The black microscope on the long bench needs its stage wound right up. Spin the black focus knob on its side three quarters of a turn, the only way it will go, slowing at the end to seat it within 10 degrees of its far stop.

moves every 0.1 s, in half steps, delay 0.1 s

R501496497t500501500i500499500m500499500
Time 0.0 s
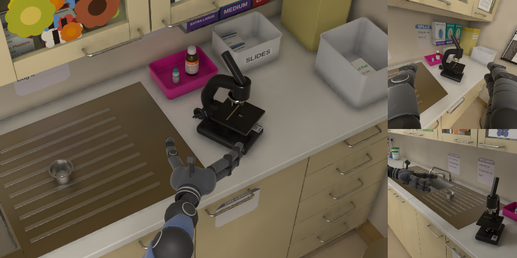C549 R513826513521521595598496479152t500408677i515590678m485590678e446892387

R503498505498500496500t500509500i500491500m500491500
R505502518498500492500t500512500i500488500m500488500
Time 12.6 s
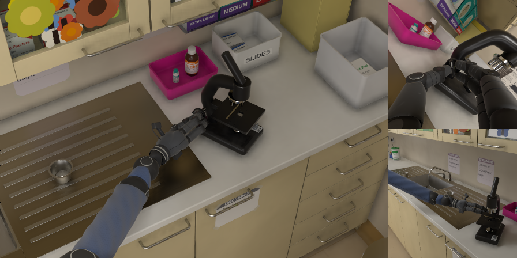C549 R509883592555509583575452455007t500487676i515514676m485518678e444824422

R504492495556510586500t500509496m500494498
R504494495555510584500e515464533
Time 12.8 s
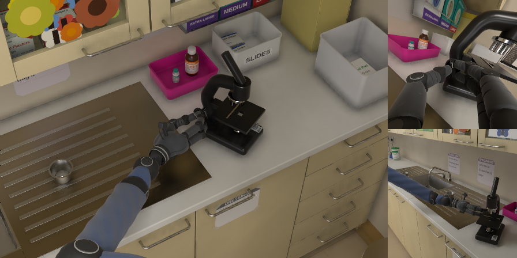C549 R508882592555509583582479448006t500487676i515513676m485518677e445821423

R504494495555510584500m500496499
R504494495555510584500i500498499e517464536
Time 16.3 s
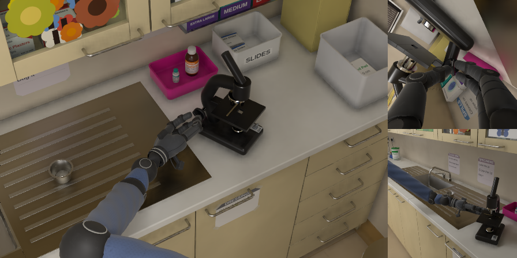C549 R507882589556508583430558542008t500486676i515515676m485519678e449810428

R467486445t500482500i500516501m500515500e495496455
R460484437t500478500i500522501m500519500e495492444
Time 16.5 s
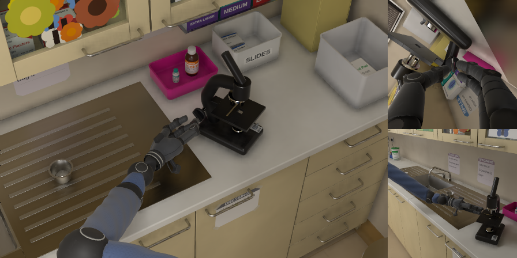C549 R504881584556508583430558541019t500480676i515519677m485524678e448809424

R460482437t500483501i500516501m500513501e497494443
R463482438m500506500e498496445
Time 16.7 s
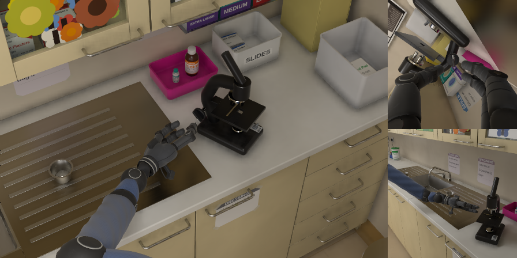C549 R499879576556508583430558541051t500463676i515535678m485538678e448807413

R468484447i500503500m500501500e499496455
R473484458t500499500
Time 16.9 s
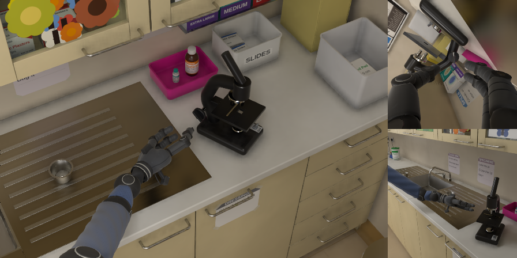C549 R496878571556508583430558541055t500460677i515537678m485539678e448806410

R482488471
R489492479
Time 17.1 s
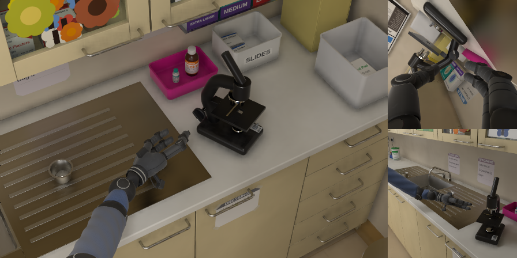C549 R493877567556508583430558541056t500460677i515538678m485538678e448805405

hold
hold
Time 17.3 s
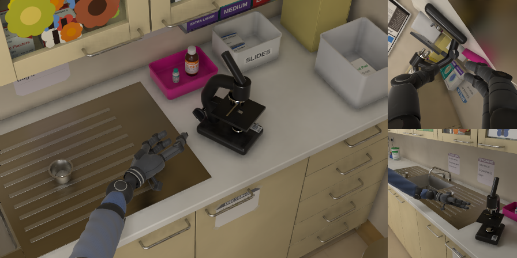C549 R492877566556508583430558541056t500460677i515538678m485538678e448805403

hold
R501496497
hold
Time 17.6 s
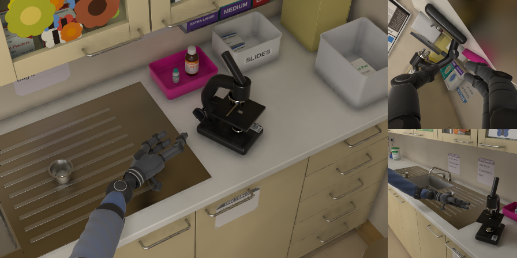C549 R492877566556509583430558541056t500460677i515538678m485538678e448805403

hold
hold
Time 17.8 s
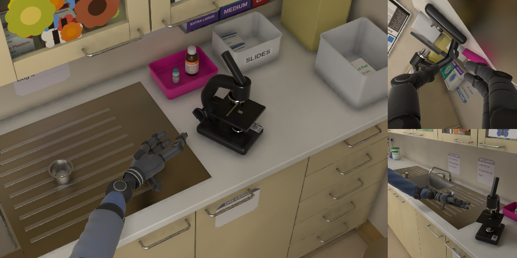C549 R491877566556508583430558541056t500460677i515538678m485538678e448805402

hold
hold
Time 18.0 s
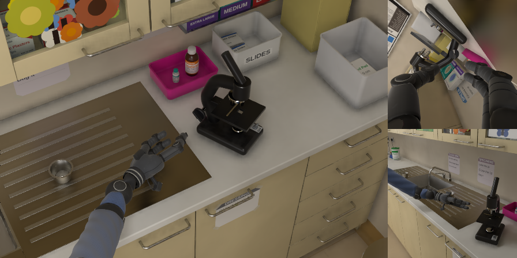C549 R491877566556508583430558541056t500460677i515538678m485538678e448805402

hold
hold
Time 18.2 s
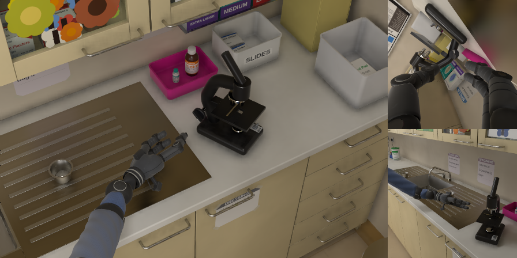C549 R491877566556508583430558541056t500460677i515538678m485538678e448805402

hold
hold
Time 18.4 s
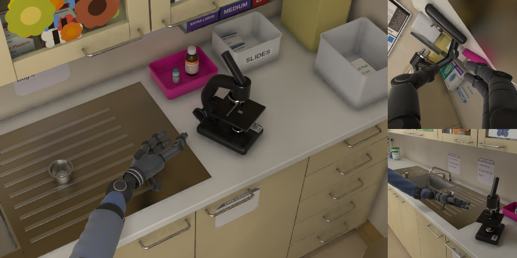C549 R492877566556508583430558541056t500460677i515538678m485538678e448805402

done
